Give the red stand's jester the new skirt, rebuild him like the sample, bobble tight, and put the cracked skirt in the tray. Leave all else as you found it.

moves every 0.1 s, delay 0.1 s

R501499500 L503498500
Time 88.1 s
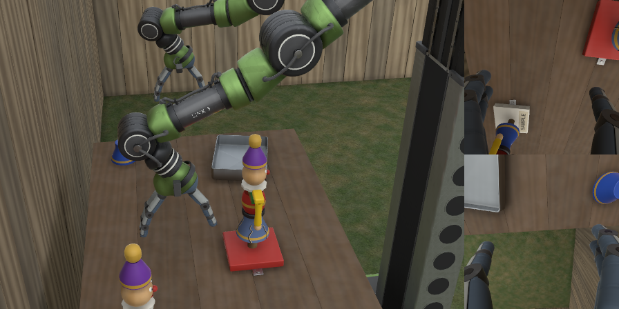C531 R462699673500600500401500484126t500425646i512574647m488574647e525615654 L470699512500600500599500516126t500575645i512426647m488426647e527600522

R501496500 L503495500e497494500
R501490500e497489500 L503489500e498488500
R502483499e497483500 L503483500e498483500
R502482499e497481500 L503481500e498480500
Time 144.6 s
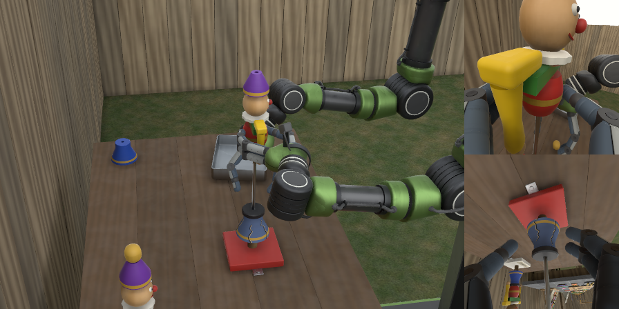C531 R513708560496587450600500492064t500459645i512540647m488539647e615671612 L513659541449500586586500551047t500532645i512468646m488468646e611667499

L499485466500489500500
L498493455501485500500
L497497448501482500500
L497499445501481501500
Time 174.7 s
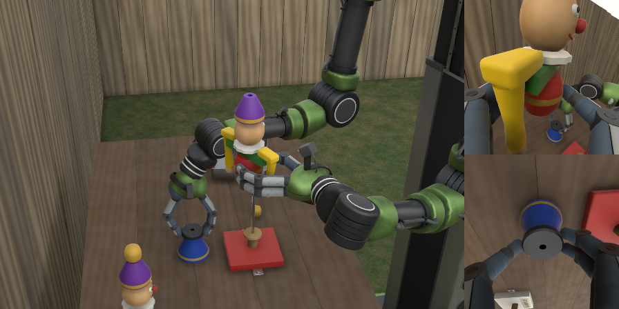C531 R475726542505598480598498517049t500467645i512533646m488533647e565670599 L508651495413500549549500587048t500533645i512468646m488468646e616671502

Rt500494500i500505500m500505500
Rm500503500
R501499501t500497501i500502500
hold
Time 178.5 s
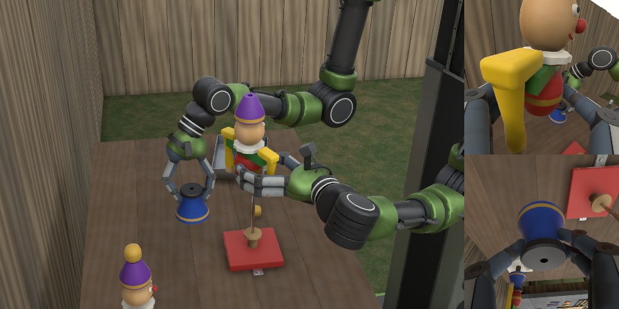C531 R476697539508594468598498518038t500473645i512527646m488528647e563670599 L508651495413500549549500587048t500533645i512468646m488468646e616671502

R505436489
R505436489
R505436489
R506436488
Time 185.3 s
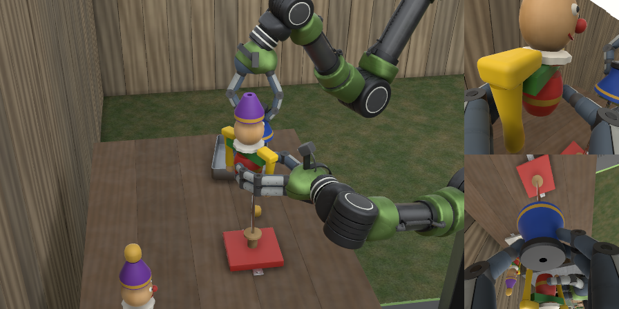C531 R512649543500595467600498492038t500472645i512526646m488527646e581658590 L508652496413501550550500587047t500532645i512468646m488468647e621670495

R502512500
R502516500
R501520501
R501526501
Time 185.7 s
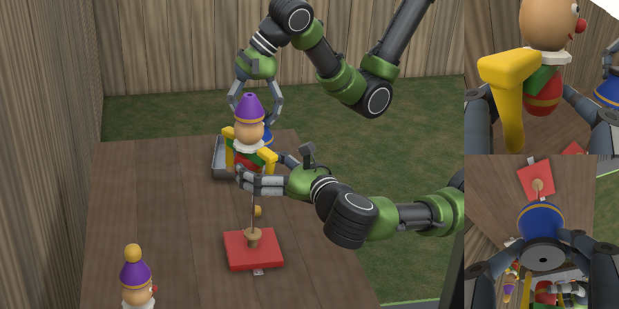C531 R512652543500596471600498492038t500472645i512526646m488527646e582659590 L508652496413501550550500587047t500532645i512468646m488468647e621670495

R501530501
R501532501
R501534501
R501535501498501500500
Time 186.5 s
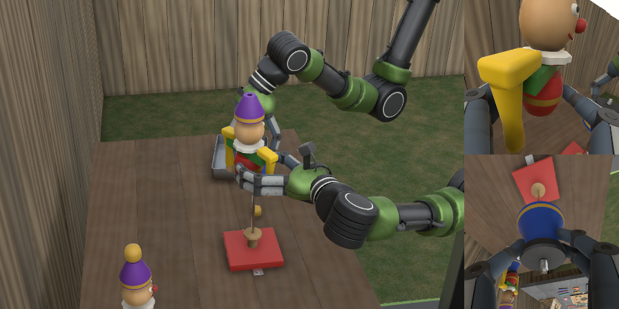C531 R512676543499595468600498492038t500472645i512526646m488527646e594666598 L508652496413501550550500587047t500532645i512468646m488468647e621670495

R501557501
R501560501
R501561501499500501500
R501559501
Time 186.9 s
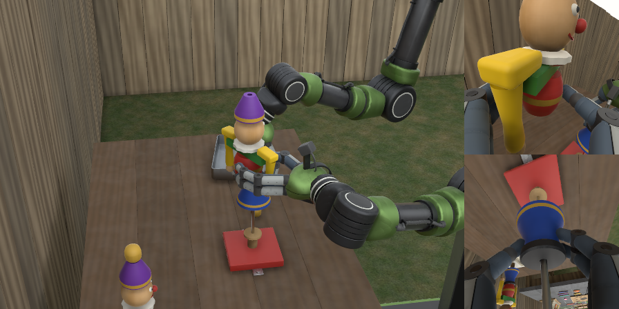C531 R512695543500593463600497492038t500472645i512526646m488527646e602668603 L508652496413501550550500587047t500533645i512468646m488468647e621670495

R501547500
R502534500
R501520500
R501513500t500510498i500492498m500491498
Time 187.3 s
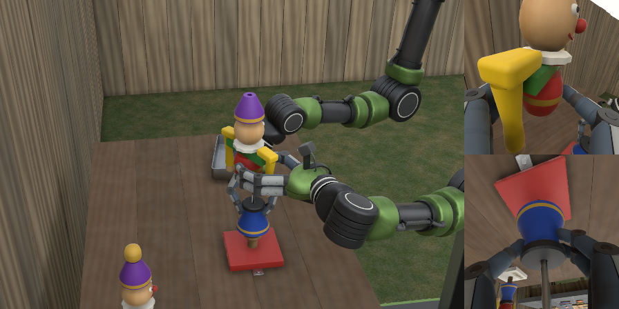C531 R512713543499593463600497492038t500472645i512526646m488527646e605669605 L508652496413501550550500587047t500533645i512468646m488468647e621670495

Rt500503499i500497499m500497499
Rt500499500i500501500m500501500
R501500501t500498500i500502500m500502500
Rt500497500i500504500m500503500
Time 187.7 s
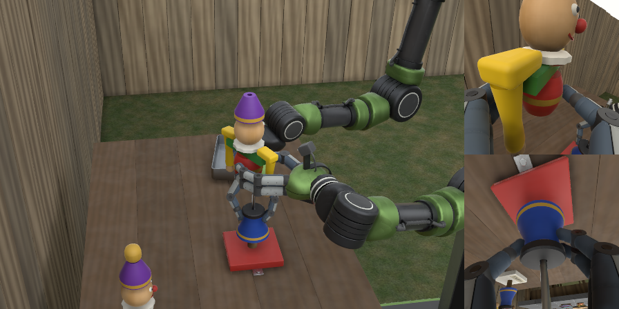C531 R512716543499593463600498492041t500470645i512527646m488529646e605669605 L508652496413501550550500587047t500533645i512468646m488468647e621670495

Rt500496500i500505500m500504500
Rt500490500i500511500m500509500
hold
Rt500494500
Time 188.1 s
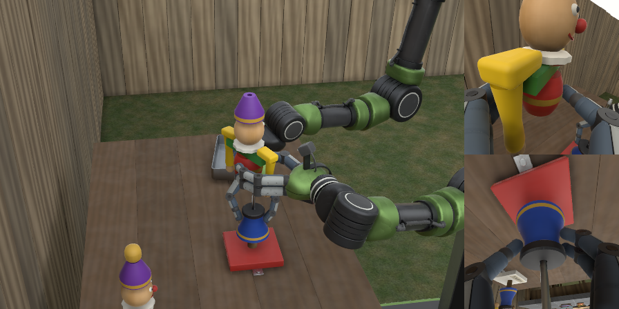C531 R512716543499593463600498492053t500464645i512534646m488534647e606669605 L508652496413501550550500587047t500533645i512468646m488468647e621670495

Rm500503500
L501499502
L502499506500502500500
L502499512500504500500
L503498524500508500500
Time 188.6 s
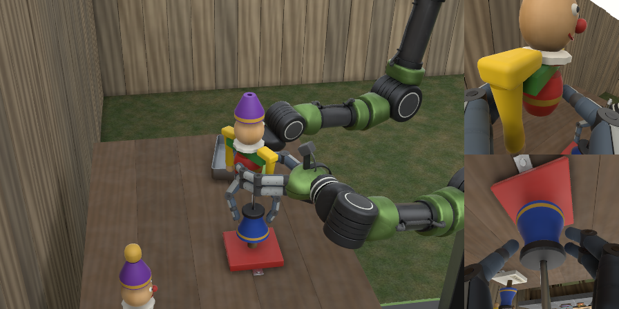C531 R512716543499593463600498492061t500460645i512539646m488538647e606669605 L508652496413501550550500587047t500532645i512468646m488468647e621670495

R501499502 L504498535500512500500
R501497507 L505498546500515500500
R502495515 L506498552500517501500
R503492530501500500500 L506499555500519501500
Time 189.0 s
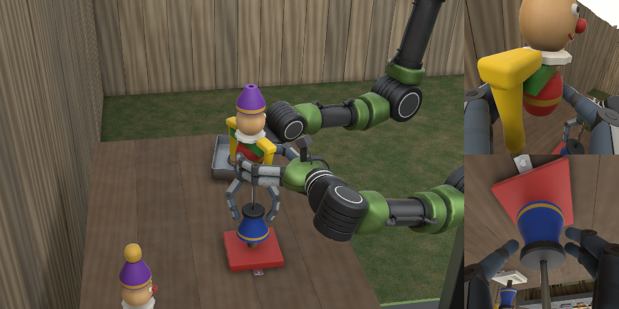C531 R512716543499593463600498492062t500460645i512539646m488538647e606670605 L509652507420501560560500580047t500532645i512468646m488468647e619669496

R504490543502500499500t500504500i500496500m500496500 L506499556500519501500
R504494551507500498500t500512500i500488500m500488500 L506499556500519500500
R505502553511500497500 L505499554500518500500
R505512550516500496500t500502500i500499500m500499500 L504500546500516500500
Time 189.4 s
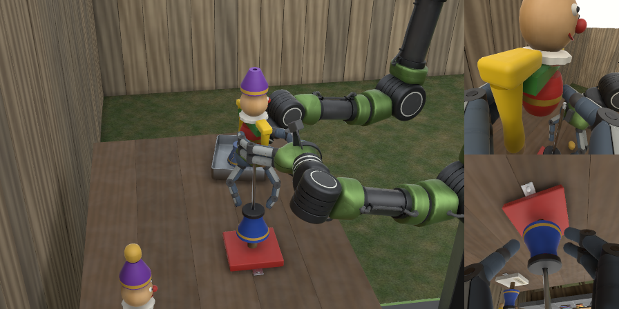C531 R513714556500594465600497492055t500464645i512536646m488535647e610670609 L511652526435500576576500565047t500532645i512468646m488468647e615669498

R505520547519499496500t500506499i500495500m500495499 L504503537500513500500
R505528541519499496500t500501500i500499500m500499500 L503507523500509500500
R504532535518499496500t500508499i500494499m500493499 L503510513
R503529524513500497500t500501500i500498500m500498500 L502508505
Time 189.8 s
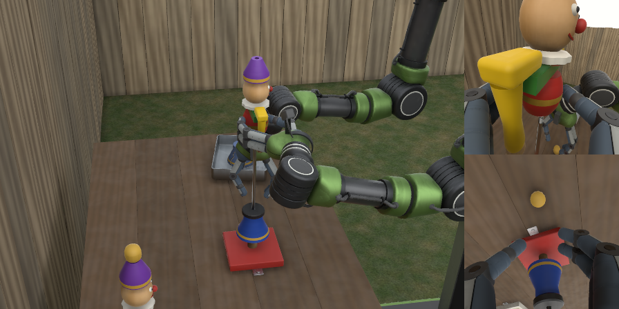C531 R515720573505599484599494492040t500472645i512529646m488528646e611671610 L513653540448500586586500552047t500532645i512468646m488468647e610667499

R502522514508500498500t500503500i500497500m500497500
R502513506504500499500t500508498i500493499m500493499
Rt500499501i500499501m500500501
hold
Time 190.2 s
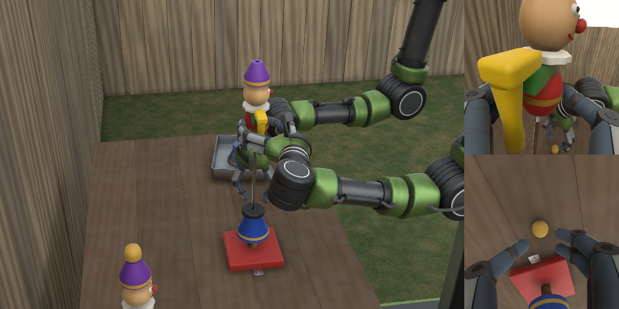C531 R515728579508600496599492491032t500476645i512525646m488524646e610670610 L513655541450500586586500550047t500532645i512468646m488468647e610667500

Ri500503501m500504501
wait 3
L501499500
L501499499
hold
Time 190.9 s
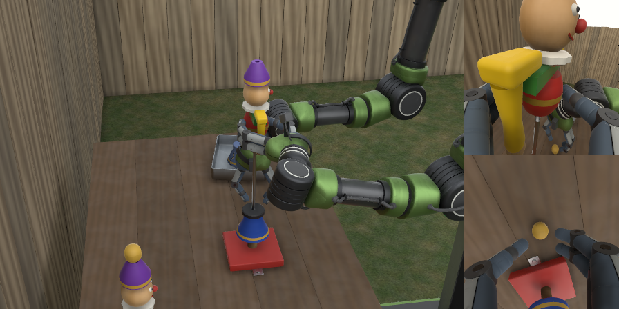C531 R516729579508600497599492491036t500473646i512526647m488526647e610670610 L513655541450500586586500550047t500532645i512468646m488468647e610667500

hold
hold
R501507500 L501503501
R501514500500501501500 L501508501
R500521500 L501513501499500500500
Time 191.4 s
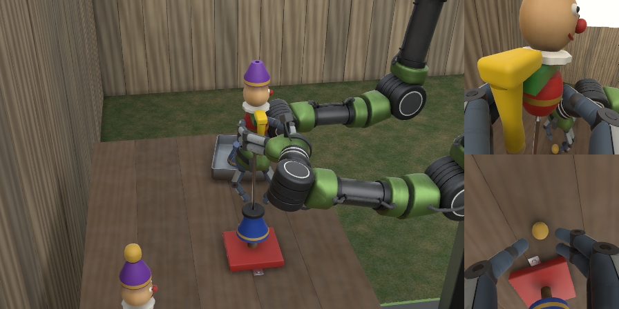C531 R516729579508600497599492491036t500473646i512526647m488526647e610670610 L513655541450500586586500550047t500532645i512468646m488468647e610667500

R500523501t500505500i500496500m500495500 L501515500
R500520501t500508500i500492500m500492500 L501516500
R501516501t500505499i500496499m500496499 L501518500
Rt500503500i500497500m500497500 L501525500
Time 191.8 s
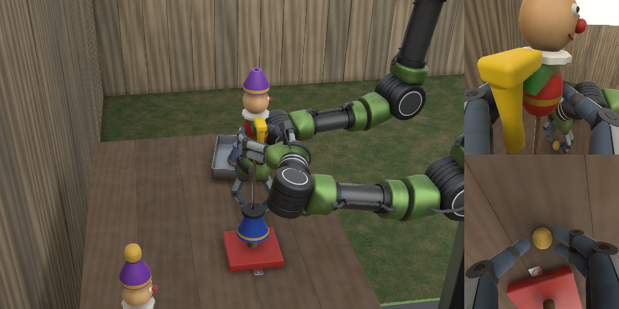C531 R515737580508600497599492490029t500477646i512523647m488523647e609670609 L513660541450501586586500550047t500532645i512468646m488468647e610667500

R501504500t500505500i500495500m500494500 L501533500
Ri500496500m500495500 L501540500
Rt500501500i500495500m500495500 L501542500
Rt500504498i500497499m500496498 L501543501
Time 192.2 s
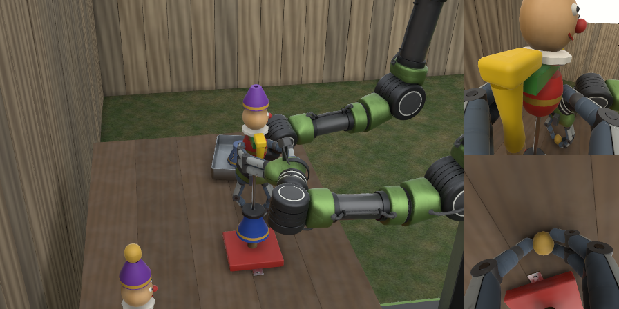C531 R515739580507600497599492490021t500481646i512519647m488519647e609670609 L513671541450501586586500550047t500533645i512468646m488468647e611667500

R501498500t500510496i500493498m500492497 L501543501
R501490500t500516493i500490496m500489495 L501544501
R501479500i500490496m500489496 L501543500
R501464500t500515494i500489496m500488496 L501542500
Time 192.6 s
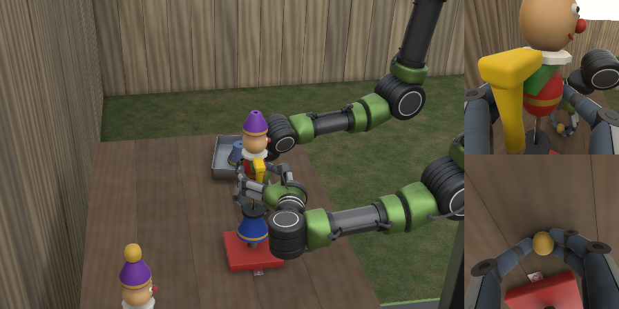C531 R515738580507600497599492490019t500482645i512518647m488518647e609670609 L513686541450500586586500550047t500533645i512468646m488468647e609667499

R501452500 L501540500
R501443500t500514495 L501533500
R501440501 L501524500
R501440501 L501516500
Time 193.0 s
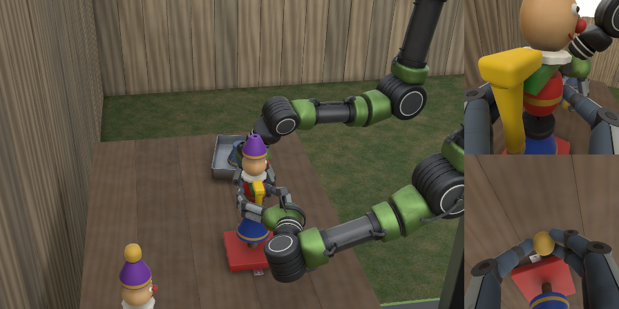C531 R515724579507600497599493490018t500483644i512518646m488518647e610671610 L513700541450500586586500550047t500533645i512468646m488468647e603665498

R501442500 L501510500t500487498i500511498m500511498
R501451500 L501506500t500496499i500504499m500504499
R501462500 Lt500501500i500499500m500499500
R501478500 Lt500502500i500498500m500498500
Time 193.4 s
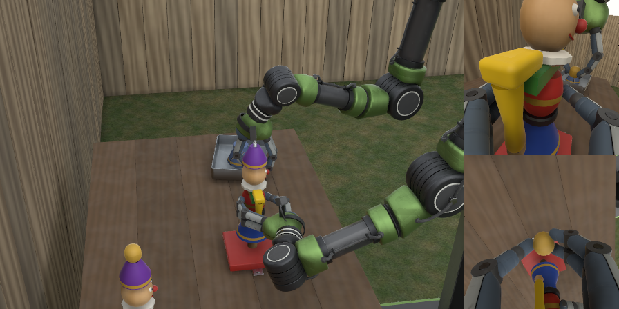C531 R515704579507600497599493490018t500483645i512518646m488518647e607670609 L513705541450500586586500550048t500533645i512468647m488468647e601664498

Lt500503500i500496500m500496500
Lt500504500i500496500m500496500
Lt500512500i500488500m500488500
L504499496
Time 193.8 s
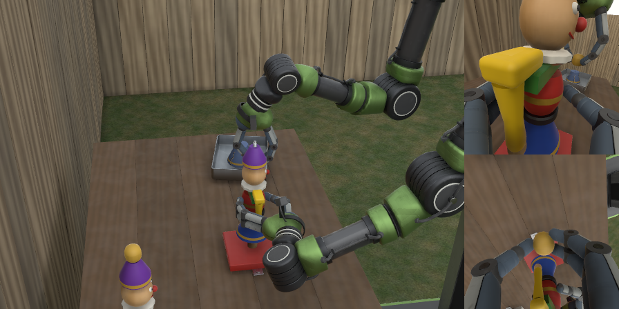C531 R515699579507600497599493490018t500483645i512518646m488518647e606670608 L513705541450501586586500550055t500537645i512464646m488465647e601664498

R501499501 L506499492t500508500
L508499485
L508498480500499500500i500499500
L507499473500498500500
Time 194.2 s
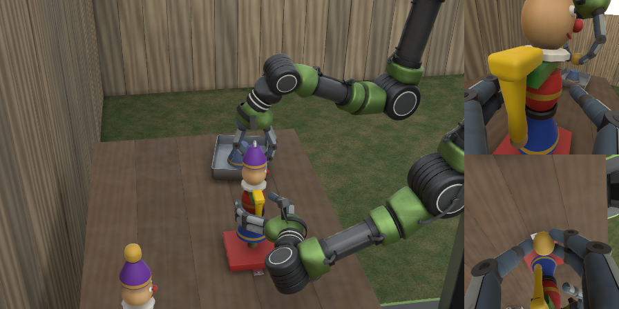C531 R515699580507600497599492490018t500483645i512518646m488518647e606670608 L514705538450501586586500550075t500547645i512454647m488455647e602664497

L506499467501496500500
L505499462501492501500
L505499460500488501500
L506499463500485501500
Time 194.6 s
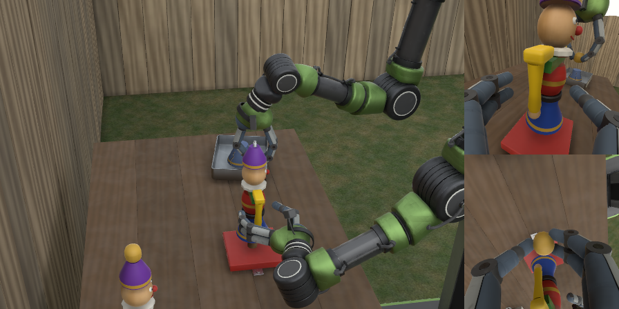C531 R515699580507600497599492490018t500483645i512518646m488518647e606670608 L516705528446500584584500554075t500547645i512454647m488454647e604665494

L507499468500483500500
L506499477500485500500
L504499485500489500500
L502499492
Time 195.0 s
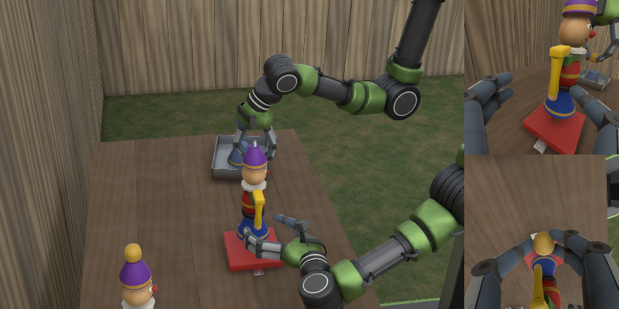C531 R515699579507600497599492490018t500483645i512518646m488518647e606670608 L517705516432500573573500568075t500547645i512454647m488454647e614668495

hold
hold
hold
Rt500513495i500488495
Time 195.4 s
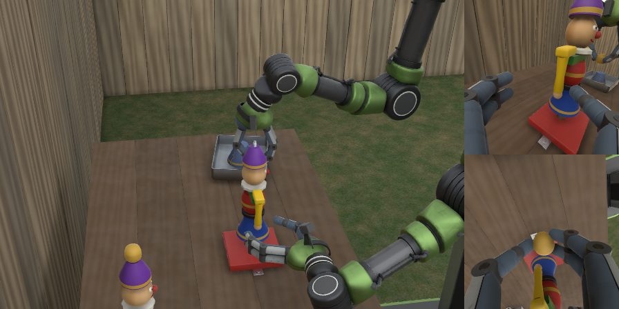C531 R515699580507600497599492490018t500483645i512518646m488518647e606670608 L517705514428500569569500572075t500547645i512454647m488454647e616669495

hold
R501496500e499497500 L501496500e499497500
R501491500e499491500 L501490500e499491500
R501483500e499483500 L501483500e499483500
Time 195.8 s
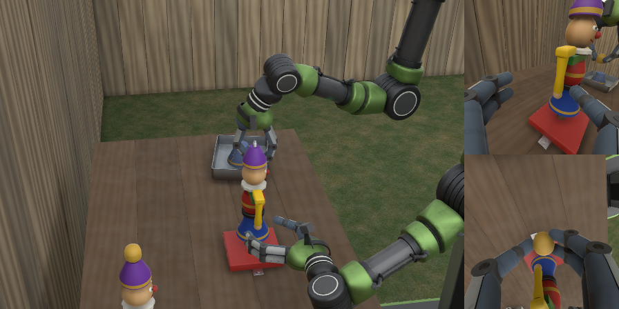C531 R515699580507600497599492490018t500483645i512518646m488518646e606670608 L517705514428500569569500572075t500547645i512454647m488454647e617669495

R501477501e499477500 L501476501e499477500
R501470501e498474499 L501470501e501474500
R501468501e498473499 L501468501e501474501
R501468500e497473499 L501468501e501474501
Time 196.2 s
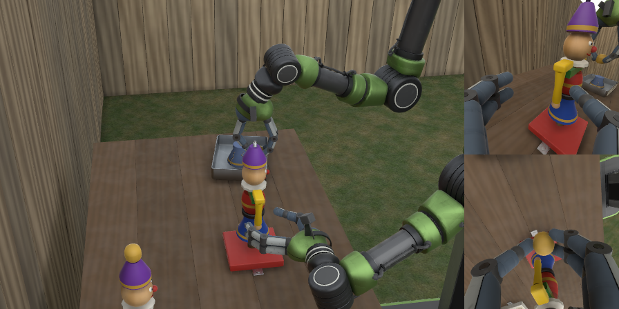C531 R515692580507600497599492490018t500483645i512518646m488518646e605663608 L517698514428500569569500572075t500547645i512454647m488454647e617662495

R501471500e498473499 L501471500e500474500
R501474500e499474500 L501474500e499474500
R501475501e499474500 L501475500e499474499
R501474501e499474500 L501474501e499474500
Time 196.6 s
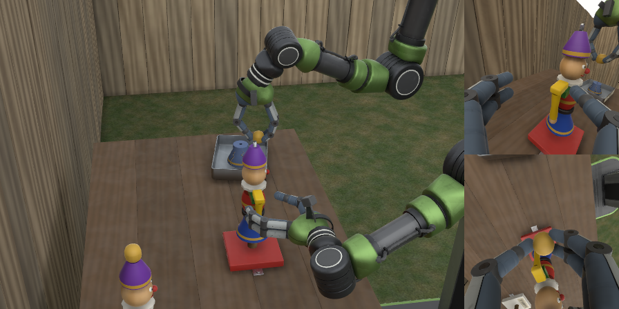C531 R515681579507600497599492490018t500483645i512518646m488518646e605654608 L517687514428500569569500572075t500547645i512454647m488454647e617653496

R501473501e499474500 L501473501e499474500
R501474500e499474500 L501474501e499474500
R501475500e499474500 L501475500e498474499
R501475500e499474500 L501474500e499474499
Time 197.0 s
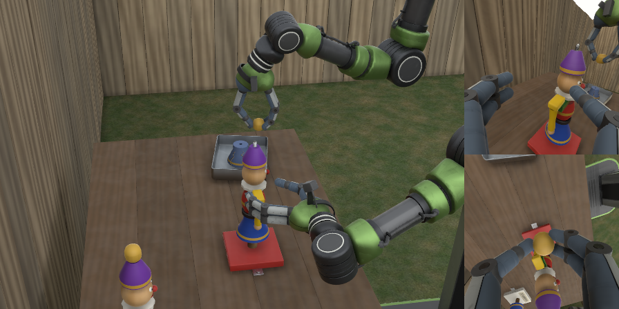C531 R515672580507600497599492490018t500483645i512518646m488518646e605645608 L517679514428500569569500572075t500547645i512454647m488454647e617644496

R501474501e499474500 L501474500e499474499
R501474501e499474500 L501474501e499474500
R501474501e499474500 L501474501e499474500
R501476500e500474500 L501476501e498474499
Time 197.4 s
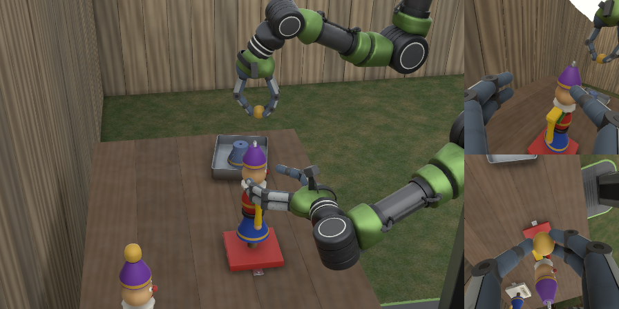C531 R515664579507600497599492490018t500483645i512518646m488518646e605636608 L517670513428500569569500572075t500547645i512454647m488454647e617635496

R501480500e501474500 L501480500e496473498
R501487500e501481500 L501487500e496480498
hold
hold
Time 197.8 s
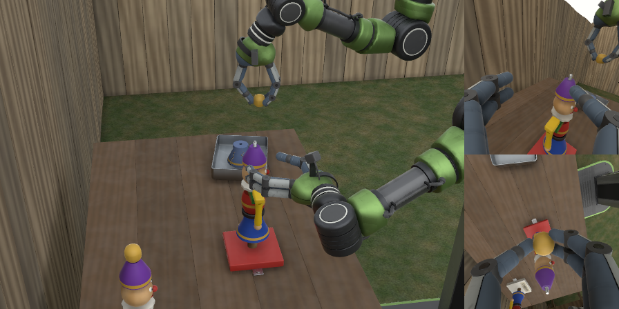C531 R515657579507600497599492490018t500483645i512518646m488518646e606628608 L517663514428500569569500572075t500547645i512454647m488454647e617627495

hold
R500496494500499500500
R500495485500497500500
R498495469500492500500
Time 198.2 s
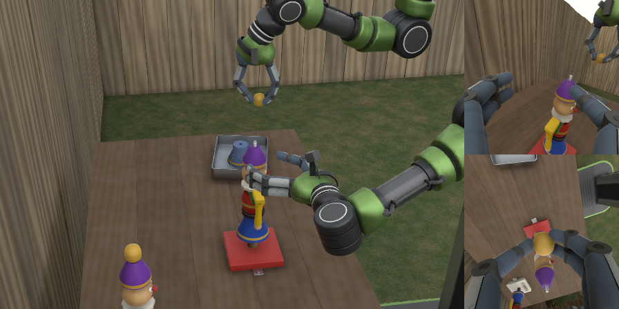C531 R515656578507600497599492491018t500483645i512518646m488518646e605627608 L517663514428500569569500572075t500547645i512454647m488454647e616626495

R497496456500487500500
R496498445499482500500
R496500441499479500500t500513496i500488496m500487495
R496502440499480500500
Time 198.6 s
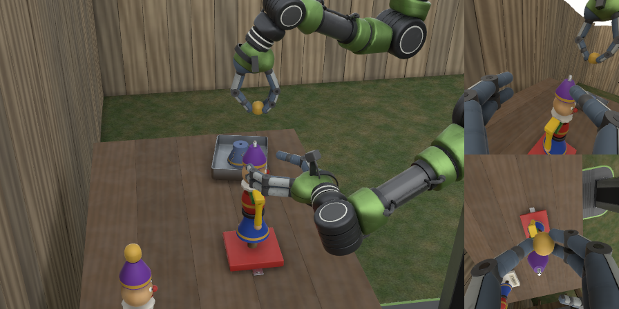C531 R514655563508600498599492507018t500483645i512518646m488518646e601626604 L517663514428500569569500572075t500547645i512454647m488454647e616626495

R496502443500482500500
R497503455499487500500
R498503468499491500500
R500502484
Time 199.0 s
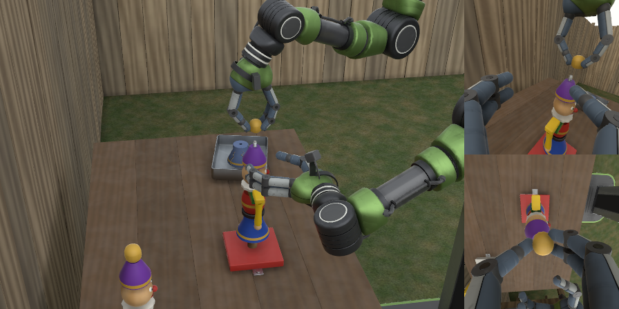C531 R512657545509600500596492526018t500482645i512517646m488517646e594623596 L517663513428500569569500572075t500547645i512454647m488454647e617626495

hold
hold
hold
hold
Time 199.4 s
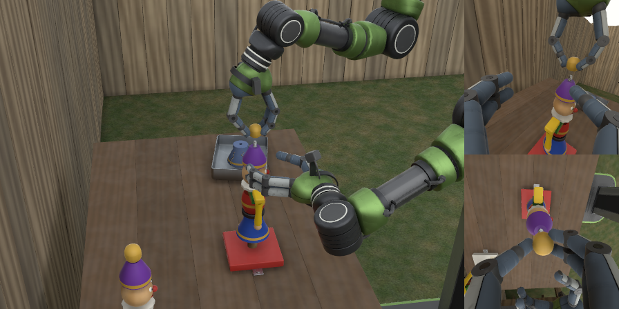C531 R512657542509600500595492529018t500482645i512517646m488517646e593622594 L517663513428500569569500572075t500547645i512454647m488454647e617626495

hold
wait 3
R500503501500498501500
R500506501500495501500
R501508501500494501500
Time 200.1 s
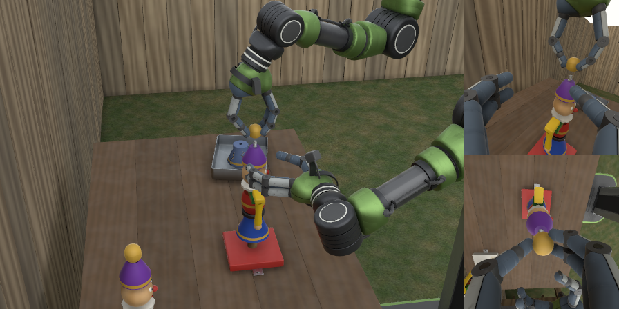C531 R511658542508600499595492530018t500482645i512517646m488517646e593622594 L517663513428500569569500572075t500547645i512454647m488454647e617626495

R501508501500495500500
R501508501500497500500
R501508501
R501507501
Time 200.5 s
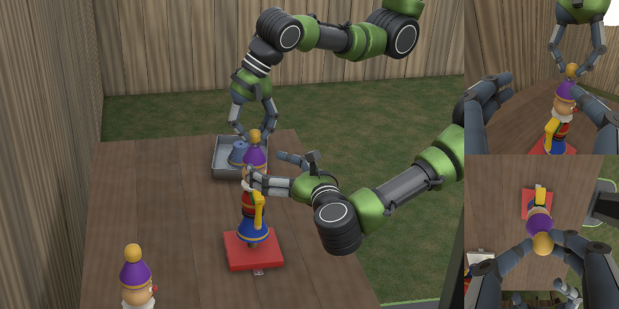C531 R511661542508600500593492535018t500482645i512517646m488517646e594622595 L517663513428500569569500572075t500547645i512454647m488454647e617626495

R501506501500502500500
R501503502500511500500
R500501502500524500500
R501501502500540500500
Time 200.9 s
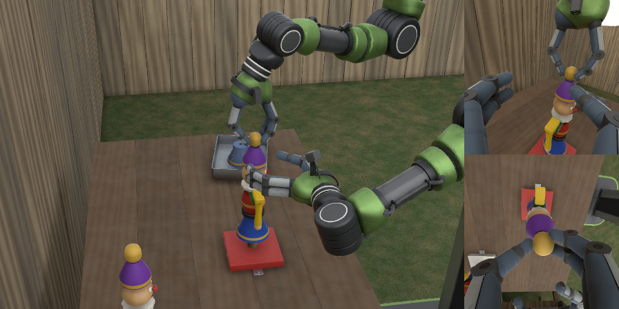C531 R511662542508600500595492529018t500482645i512517646m488517646e594623595 L517663513428500569569500572075t500547645i512454647m488454647e617626495

R501501503501554500500
R502501503501564500500
R502501502501570500500
R502501502500570500500
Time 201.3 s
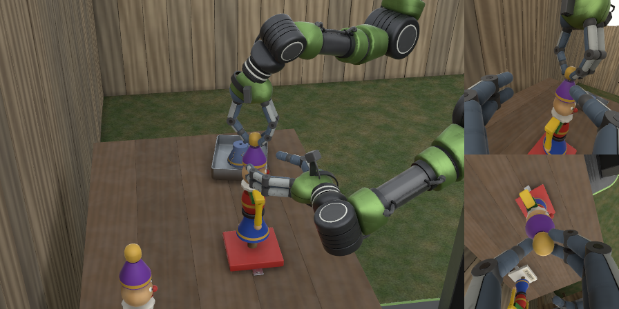C531 R512663542507600495594492468018t500482645i512517646m488517646e593621592 L517663513428500569569500572075t500547645i512454647m488454647e616626495

R502501502501567500500
R502500502501557500500
R502500501501545500500
R501498501501527500500
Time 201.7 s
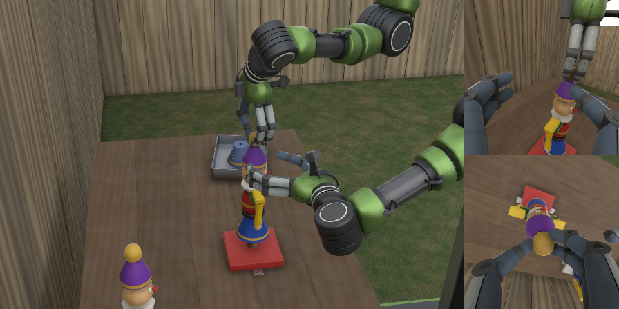C531 R512663543501600492547492412018t500482645i512517646m488517646e587617586 L517663513428500569569500572075t500547645i512454647m488454647e616626495

R501495501500513500500
hold
hold
hold
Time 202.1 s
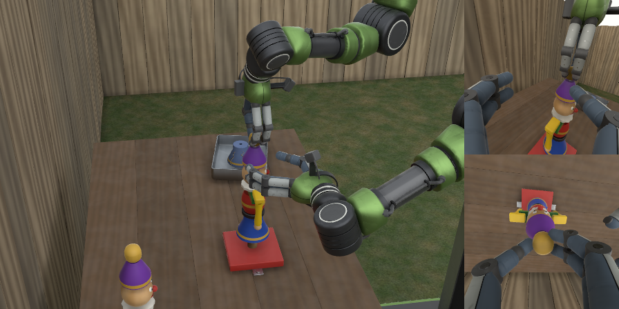C531 R512662543500600492532493405019t500482645i512517646m488517646e585616584 L517663513428500569569500572075t500547645i512454647m488454647e617626495

R501497501t500511496i500492497m500491497
R501498501500500500500t500504499i500497499m500497499
R500499501500499500500t500499500i500501500m500501500
R500499501499493500500t500498500i500502500m500502500
R500500501497473501500t500497500i500503500m500503500
R500500501495451502500t500496500i500504500m500504500
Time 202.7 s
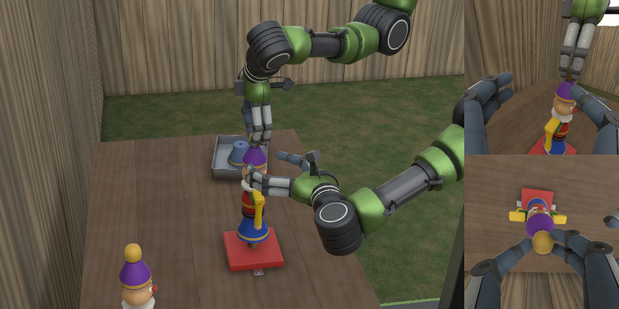C531 R512662542500600492536492407023t500480646i512520647m488519646e585616584 L517663513428500569569500572075t500547645i512454647m488454647e617626495

R500500502494434503500t500493500i500506500m500505500
R500500502493428503500i500504500m500505500
R500500502492426502500t500497500
R500499501492427500500t500506500i500495500m500495500
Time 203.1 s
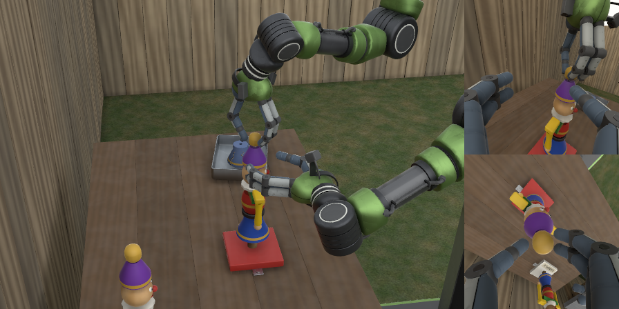C531 R511662542507599487590488457034t500473646i512525647m488524647e591621591 L517663513428500569569500572075t500547645i512454647m488454647e617626495

R499499500493435499500t500506500i500495500m500495500
R498499500494448499500t500506500i500495500
R499499500496469500500t500506500i500495500m500495500
R500499501498491500500i500495500m500498500
